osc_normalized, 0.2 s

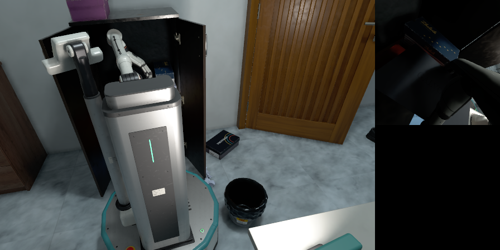R 699 -7 726, -3 18 -98, -9 -98 -18, 136, tips 22 -26 169, 30 152 172, 6 150 178, -18 148 173, -40 147 146. Base. Camera -798 13 1315, 81 -19 -56, -26 -96 -5

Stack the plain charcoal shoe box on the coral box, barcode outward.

[-0.001, 0.001, -0.040, 0.000, 0.000, 0.000, -1.00, 0.011, -0.034, 0.001, -0.005, 0.017, -0.005, 0.001, 0.045, -0.002, -0.003, 0.014, -0.003, 0.000, 0.008, -0.008, 0.000, 0.000, 0.000]
